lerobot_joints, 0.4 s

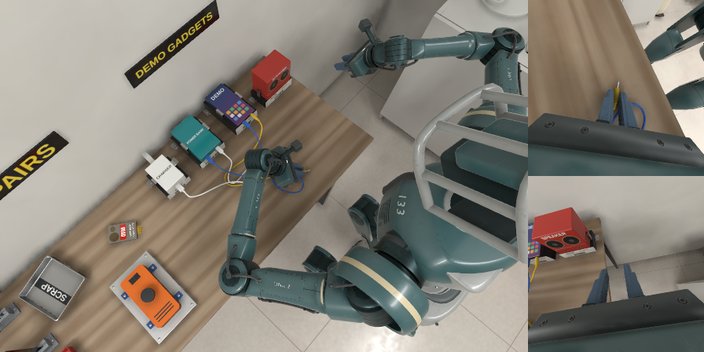R joints 64 67 -60 126 -128 76 55, 494 -274 154, 65 1 -76, 2 -100 0, 27. L joints 57 33 -69 97 -84 78 -66, 385 31 16, -32 -50 -80, -85 53 1, 10. Torso joints 338. Base. Camera 179 371 1053, 25 -23 -94, -73 -68 -3
{"right_j1.pos": 63.5, "right_j2.pos": 67.4, "right_j3.pos": -60.0, "right_j4.pos": 125.8, "right_j5.pos": -127.6, "right_j6.pos": 76.1, "right_j7.pos": 55.5, "right_grip.pos": 25, "left_j1.pos": 56.6, "left_j2.pos": 32.8, "left_j3.pos": -69.4, "left_j4.pos": 97.2, "left_j5.pos": -83.8, "left_j6.pos": 78.5, "left_j7.pos": -65.8, "left_grip.pos": 9, "t1.pos": 338.0, "forward.pos": 0.0, "left.pos": 0.0, "turn_left.pos": 0.0}

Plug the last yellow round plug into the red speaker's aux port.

{"right_j1.pos": 63.5, "right_j2.pos": 67.4, "right_j3.pos": -60.0, "right_j4.pos": 125.8, "right_j5.pos": -127.6, "right_j6.pos": 76.1, "right_j7.pos": 55.5, "right_grip.pos": 25, "left_j1.pos": 57.0, "left_j2.pos": 32.9, "left_j3.pos": -69.1, "left_j4.pos": 97.6, "left_j5.pos": -83.4, "left_j6.pos": 78.9, "left_j7.pos": -65.3, "left_grip.pos": 0, "t1.pos": 338.1, "forward.pos": -0.1, "left.pos": 0.0, "turn_left.pos": 0.0}
